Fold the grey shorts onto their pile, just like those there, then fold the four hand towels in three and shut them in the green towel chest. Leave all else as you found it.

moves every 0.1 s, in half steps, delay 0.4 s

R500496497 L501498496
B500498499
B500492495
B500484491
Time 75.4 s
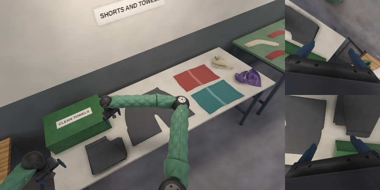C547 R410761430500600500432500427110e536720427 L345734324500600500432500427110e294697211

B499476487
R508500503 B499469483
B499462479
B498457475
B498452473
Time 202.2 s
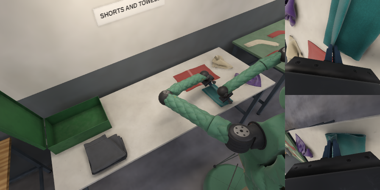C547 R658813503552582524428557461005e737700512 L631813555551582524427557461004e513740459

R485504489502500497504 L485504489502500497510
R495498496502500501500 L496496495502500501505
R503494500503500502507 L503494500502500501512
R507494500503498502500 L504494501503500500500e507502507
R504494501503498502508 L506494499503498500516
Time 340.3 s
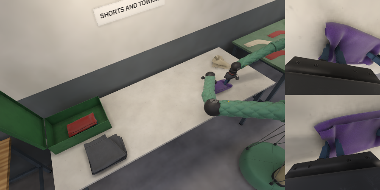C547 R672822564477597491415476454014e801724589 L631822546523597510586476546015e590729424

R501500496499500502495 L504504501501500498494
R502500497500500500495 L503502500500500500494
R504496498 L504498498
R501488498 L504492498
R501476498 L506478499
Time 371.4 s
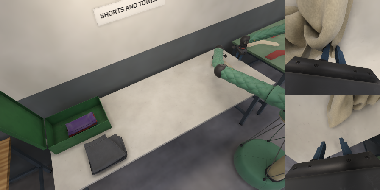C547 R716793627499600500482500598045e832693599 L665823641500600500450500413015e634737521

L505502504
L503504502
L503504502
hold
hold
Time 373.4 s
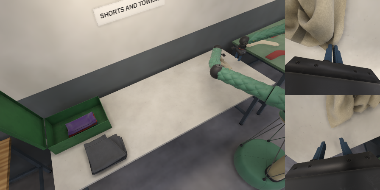C547 R713794625499600500483500598045e830693599 L655815630499600500471500404006e620731511

R493498493 L466492465500478500500
R493498493 L467492464500478500500
R495498494 L469492465498480499500
R496500492 L469492468498480499500
R496498495 L478494476500484500500
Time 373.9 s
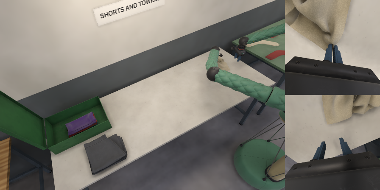C547 R711794623499600500482500598045e829693599 L646813621499600500494500400006e611729502

R498498496 L487496483500490500500
hold
hold
hold
hold
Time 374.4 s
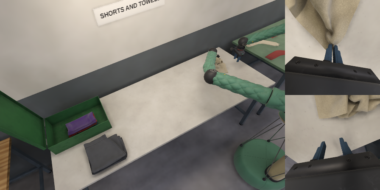C547 R710794622499600500482500598045e827693599 L639812614500600500510500400006e605728495

R495500489500502500500 L500496497
R488506479500506500500
R477516464500510500500
R468524449500512500500e448512504
R462528440500512500500
R464524444500512500500
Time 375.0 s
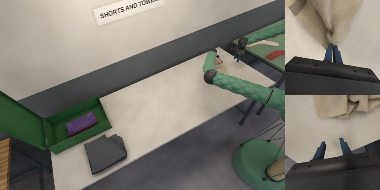C547 R710794622499600500483500599045e827693599 L639812614500600500510500401006e605728495

R475518457500510500500
R484508474500506500500
R493502485
hold
R503498500
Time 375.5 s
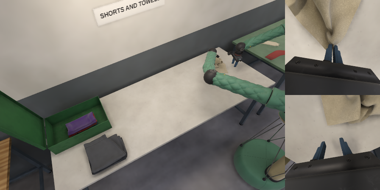C547 R701802608500600500495500600045e816694600 L639812614500600500510500401006e605728495

hold
hold
hold
R492504504 L501498498502496501500
R479514512 L501496498502490501500
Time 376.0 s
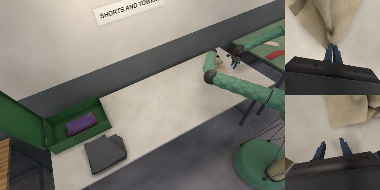C547 R699803606500600500496500600045e815695600 L639812614500600500510500401006e605728495

R459530522 L501496498500482500500
R446542533502498501500 L501498498500476500500
R453536528 L501498498500472500500e514504518
R471522516500498500500 L501496498500474500500
R488522506 L502492497500480500500
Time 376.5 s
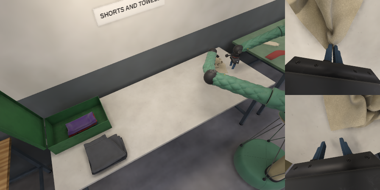C547 R696805608500600500496500600045e813696600 L639812614499600500515500401006e605728495

R498532499 L504496495500488500500
R503536500
R503536500502500501500e476530500
R501526498e478526499
R501512498
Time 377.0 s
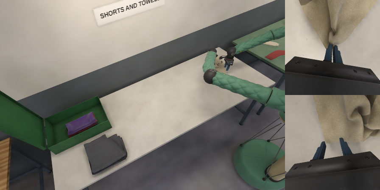C547 R687815613500600499495501600045e802704600 L639812614500600500536500407006e605727495

R501508498
R503508500500500500491
hold
R502502501500500500490
R500502503500500500490
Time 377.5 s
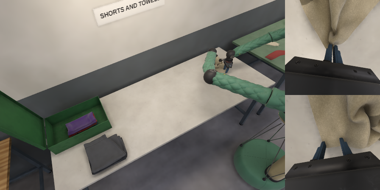C547 R687823613500600500495500600045e800708601 L639812614500600500537500407006e605727495

R501502506500500500490
R503502507500500500493
R503502507500500500490
R504502505
R504502505500500500493
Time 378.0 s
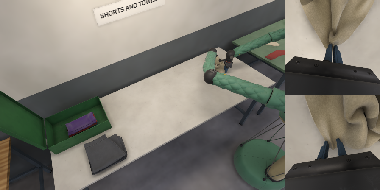C547 R687823614500600500495500600024e799709601 L639812614500600500537500407006e605727495

R503502507500500500493
R503502507
R503502507
R503502507
R502502504
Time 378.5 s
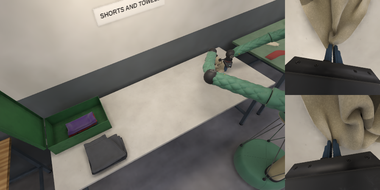C547 R687823616500600500495500600006e799710601 L639812614500600500537500407006e605727495

R503502502
R502502501
hold
hold
hold
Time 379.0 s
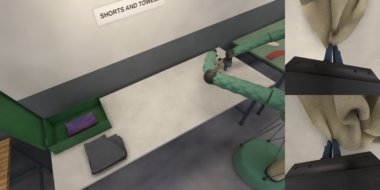C547 R687823618500600500495500600006e799710601 L639812614500600500537500407006e605727495

hold
hold
L503498500
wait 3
R506494499500498500500 L501488496500502500500
R509482501500494500500 L499478494500508500500
R516460505502490501500 L497462488502518501500
R521440505502486501500 L495446484500524500500
R521428508500486500500 L493436483500522500500
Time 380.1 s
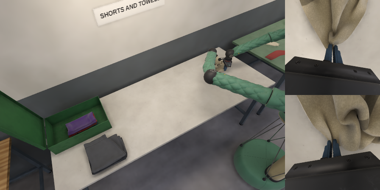C547 R686823618500600500495500600006e799710601 L639812614500600500537500407006e605727495

R516430509500486500500e508480499 L496438485500516500500
R510434510500488500500 L503446490500506500500
R506434512498490499500 L504446495500496500500
R505432514498492499500 L505446496500492500500
R505430514500492500500 L506442495500490500500
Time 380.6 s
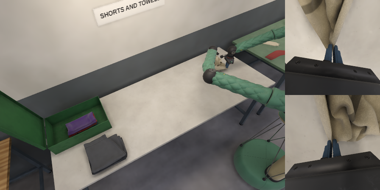C547 R690810620499600500484500599006e807702601 L637800611500600500521500402006e601721490

R507432510501492498500 L506442495499490502500
R506430509501492498500e491484496 L506444495499492502500
R505430511500492500500e491482496 L506444495500492500500e512480511
R505432511500492500500 L505442494500492500500
R506430512500492500500 L506442495500492500500
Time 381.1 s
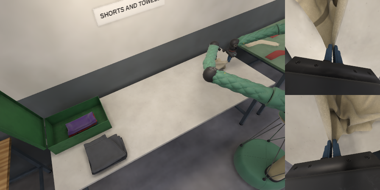C547 R691793624499600500475500597006e811694600 L638786610500600501525501403006e601714489

R505432511500492500500 L506446495500492500500
R505432514501490498500 L506446495500492500500
R503432512501490498500 L506444495499492502500
R505432511500492500500e486486495 L505442496499492502500
R506430509500494500500e485482494 L507440497500492500500
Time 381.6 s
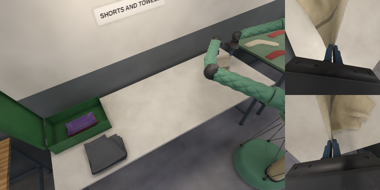C547 R692776626499600500469500595006e813688598 L639773609500600500532500405006e601708488

R505430511500494500500 L506434499500494500500
R503430510 L502432501500496500500
R503434510501496498500 L503432502499496502500
R503434512501496498500 L502432504499496502500
R503430512 L502430504500496500500e522472521
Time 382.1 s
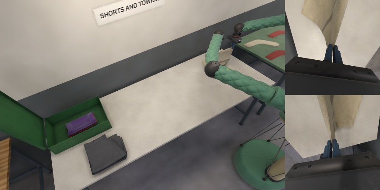C547 R693759630499600500461500592006e815681596 L641758608500600500539500408006e601701487

R503430510500498500500 L503430502500496500500
R503430510500496500500 L502430501
R503430510501496498500e471486492 L502432501499496502500
R502430511501496498500e470484490 L502430504
R503432510e470488493 L500432503502496501500
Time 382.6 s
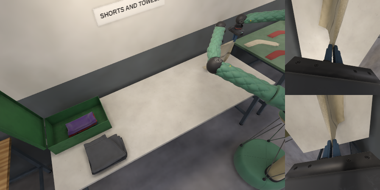C547 R693739634499600500458500591006e815673594 L642739610501600500543500410006e604691488

R505432511500496500500e469490495 L500430503502496501500
R503434510 L503434502499496502500
R504450508501498498500 L503450500
R504468505 L501468498
R502486501 L498486499
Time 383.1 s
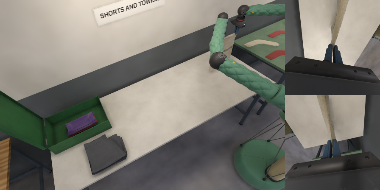C547 R693722636499600500455500589006e813668591 L642723611500600500545500411006e607684489

hold
R503498500 L498498499
hold
hold
L501498496
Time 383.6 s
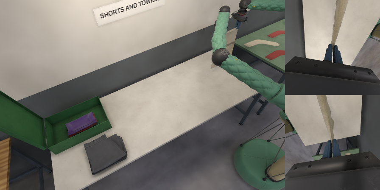C547 R693711638499600500453500588006e811664589 L643711612500600500547500412006e610679491

hold
hold
hold
hold
hold
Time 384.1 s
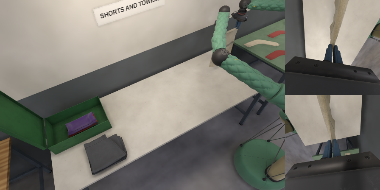C547 R693711638500600500453500588006e811664589 L643711612500600500547500412006e610679491

hold
hold
hold
hold
hold
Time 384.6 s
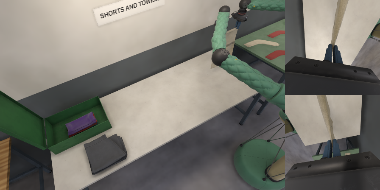C547 R693711638500600500453500588006e811664589 L643711612500600500547500412006e610679491

hold
hold
hold
hold
hold
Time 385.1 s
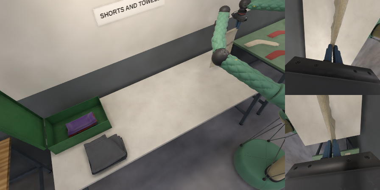C547 R693711638500600500453500588006e811664589 L643711612500600500547500412006e610679491

hold
hold
hold
hold
hold
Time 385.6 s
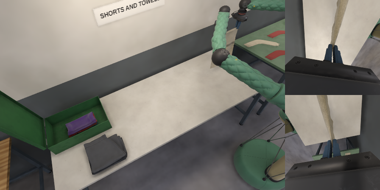C547 R693711638500600500453500588006e811664589 L643711612500600500547500412006e610679491

hold
hold
hold
hold
hold
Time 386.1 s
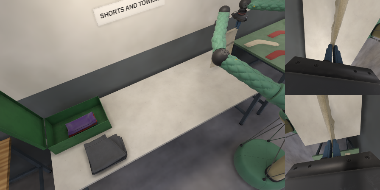C547 R693711638500600500453500588006e811664589 L643711612500600500547500412006e610679491

hold
hold
hold
hold
hold
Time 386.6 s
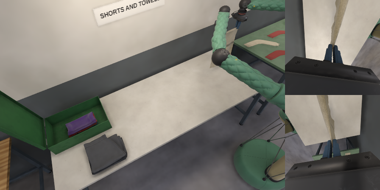C547 R693711638500600500453500588006e811664589 L643711612500600500547500412006e610679491

hold
hold
hold
hold
hold
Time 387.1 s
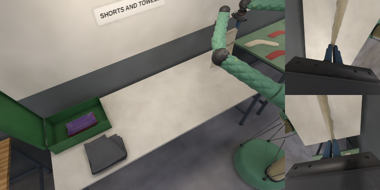C547 R693711638500600500453500588006e811664589 L643711612500600500547500412006e610679491

hold
hold
hold
hold
hold
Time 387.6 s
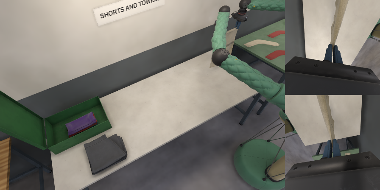C547 R693711638500600500453500588006e811664589 L643711612500600500547500412006e610679491

hold
hold
hold
hold
hold
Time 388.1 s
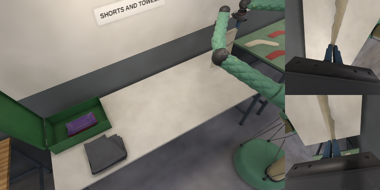C547 R693711638500600500453500588006e811664589 L643711612500600500547500412006e610679491

hold
hold
hold
hold
hold
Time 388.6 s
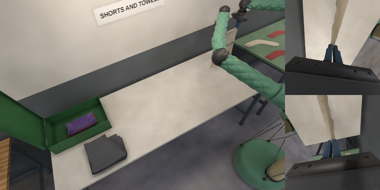C547 R693711638500600500453500588006e811664589 L643711612500600500547500412006e610679491

hold
R500502507 L496504505
R497508515 L491508513
R488520531 L483518527
R482526541 L478526541
R478530548 L474532546
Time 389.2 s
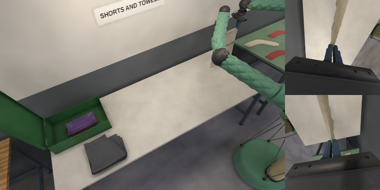C547 R692711638500600500453500588006e811664589 L643711612500600500547500412006e610679491

R478530548 L474530546
R479528546 L474530543
R479526542 L476526540
R486518529 L482518529
R494514518 L488512516
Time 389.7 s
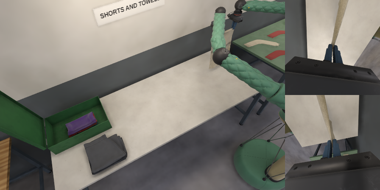C547 R687718648500600499453501588006e803669591 L637718622500600500547500412006e614682497

R501512506 L498512503
R506518495 L503518492
R512532484e491522506 L506534482
R515546476 L512546474
R521548468 L516548465
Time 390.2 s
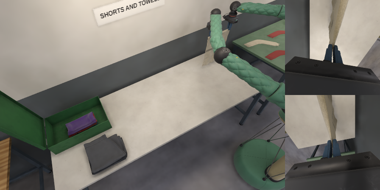C547 R683724657500600499453500588006e794674591 L633723630500600500547500412006e619686504

R524544460 L519544457
R527540456 L523540455e482524487
R526540454 L521540454e484522488
R525542459 L520542455
R525546459 L521546458
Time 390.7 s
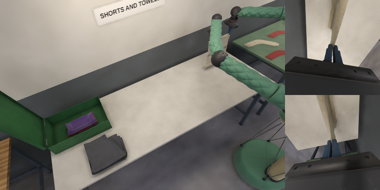C547 R686734651500600500453500588006e800676593 L636734624500600500547500412006e614690500

R524546460500500500500 L519546460
R524548460e511522508 L521546458
R524546460 L519544457
R523544458 L519546457
R525546459 L519546457
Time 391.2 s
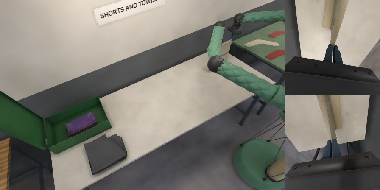C547 R692745639499600500453500588006e811678595 L642745613500600500547500412006e606694492

R524546460 L521546458
R524546460 L519546460
R524546460 L519546460
R524546460e504520505 L521546458
R524544460 L521544458e491522491
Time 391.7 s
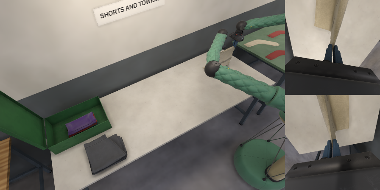C547 R698759628499600500453499588006e820681597 L648759601500600500547500412006e599700484

R525544459 L519544457
R525544459 L521544458
R524546460 L521548458
R524548460 L519548457
R525548459 L519546457
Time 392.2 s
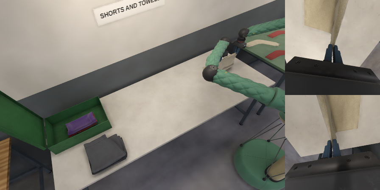C547 R703770619499600500453500588006e825683597 L653770592500600500547500412006e596704480

R525548459 L521546458
R524544460 L521544458
R523546458e496522505 L519546457e495522496
R525546456 L519546457
R525546459 L521544458
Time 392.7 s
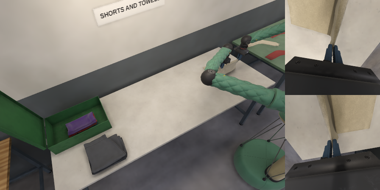C547 R708783608499600500453500588006e829688598 L658783582500600500547500412006e593710475

R526544457 L523544455
R527540456 L522542452
R527536453 L522536452
R528534451e495516504 L524532450
R530530448 L526530447
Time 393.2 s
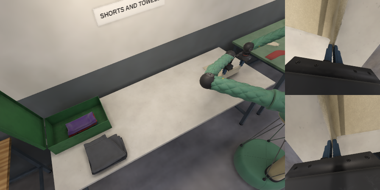C547 R714795597499600500453499588006e832692599 L664795571500600500547500412006e591714472

R529522447 L526524447
R533518445 L527518443e496508492
R532512446 L527510443
R526506457 L522504456
R517504473 L513504472
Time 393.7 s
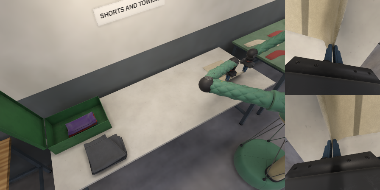C547 R721804583499600500453499588006e835695599 L671805557500600500547500412006e588720467

R509502487 L505502486
L502502494
L501500496
hold
hold
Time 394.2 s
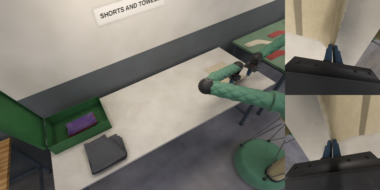C547 R726806574499600500453499588006e837696599 L676806548500600500547500412006e587721464

R502498501 L499496502
R499496509 L494494508
R493492520498502499500e484498501 L489488522497502500500
R490488527497504498500e486502502 L484484533497504500500
R489486532497504498500e486504502 L483482537497504500500
R489488532497504498500 L483482537498504499500
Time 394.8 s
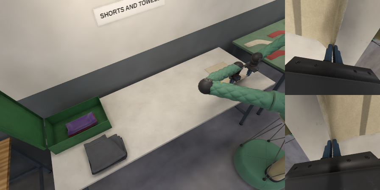C547 R726806575499600500453500588006e837696599 L676806549500600500547500412006e587720465

R489488532498504499500 L483480537498504499500
R489488532497504498500 L481480536496504499500
R489486532492502494500 L481480536490502497500
R488488531486502492500 L484482535485500494500
R489492529483500490500 L484490533481500491500
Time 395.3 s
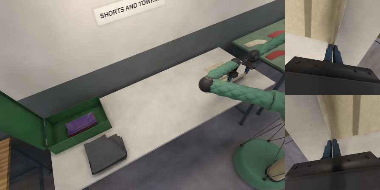C547 R722804583500600497456503590006e836695599 L672802558501600498544498410006e589719468

R489498529478500489500e475516507 L482498531477500491500e523510544
R490508527477500488500e456534510 L485508531475500490500e528516550
R491516526475500487500e450544511 L486516529475500490500
R491522523477500488500e450552511 L487524525475502490500
R492524521478500489500e451552509 L486530522477502491500
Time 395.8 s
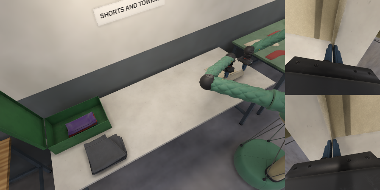C547 R719801591505599487458514590006e833697600 L668799567506599488543486411006e591719473

R493526520480500490500 L488530523480500490500
R493526520481500489500 L488530523481500491500
R493526520481500489500 L486528522480500493500
R490524520480500490500 L488528523479500492500
R493524520480500490500 L488528523480500490500
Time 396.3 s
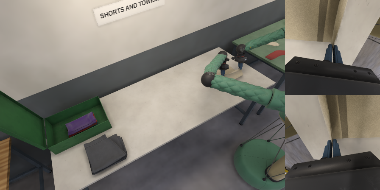C547 R715806599516592464460539583006e822707602 L663805576517592464539461417006e599725486

R492524521480500490500 L488528523480500490500
R492526521481500489500 L487528525479502492500
R491524523481500489500 L487526525480502493500
R488522526484498491500 L486524527483500493500
R489518529487498493500 L484518528486500495500
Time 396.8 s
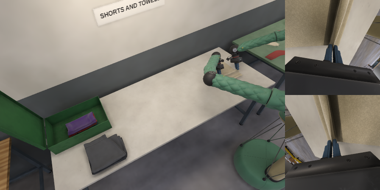C547 R712813605524582448465557574005e811718602 L660812583525582449535443426006e607733496

R492510521494500495500 L486510522
R495504514497500498504 L492504514497502500503
L498498503
R504496498501500498510 L501494496500500500510
R505496494 L500494493
